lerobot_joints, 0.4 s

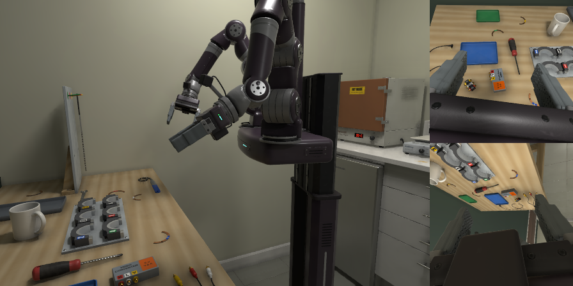R joints 5 1 14 130 65 40 30, 381 -85 315, 27 57 -78, -96 6 -28, 94. L joints 54 -9 36 131 125 46 13, 375 394 319, 85 16 -49, 13 -99 -10, 94. Torso joints 816. Base. Camera 341 1010 423, -9 -98 -17, -100 9 -2
{"right_j1.pos": 5.1, "right_j2.pos": 1.2, "right_j3.pos": 14.2, "right_j4.pos": 129.6, "right_j5.pos": 65.3, "right_j6.pos": 40.4, "right_j7.pos": 29.7, "right_grip.pos": 100, "left_j1.pos": 53.7, "left_j2.pos": -8.8, "left_j3.pos": 36.5, "left_j4.pos": 131.2, "left_j5.pos": 125.0, "left_j6.pos": 46.3, "left_j7.pos": 13.1, "left_grip.pos": 100, "t1.pos": 815.6, "forward.pos": 0.0, "left.pos": 0.0, "turn_left.pos": 0.0}

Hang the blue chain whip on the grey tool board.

{"right_j1.pos": 5.0, "right_j2.pos": 1.1, "right_j3.pos": 14.2, "right_j4.pos": 129.6, "right_j5.pos": 65.4, "right_j6.pos": 40.3, "right_j7.pos": 29.8, "right_grip.pos": 100, "left_j1.pos": 53.7, "left_j2.pos": -8.7, "left_j3.pos": 36.5, "left_j4.pos": 131.1, "left_j5.pos": 125.0, "left_j6.pos": 46.3, "left_j7.pos": 13.1, "left_grip.pos": 100, "t1.pos": 815.6, "forward.pos": 43.0, "left.pos": -7.2, "turn_left.pos": 14.4}
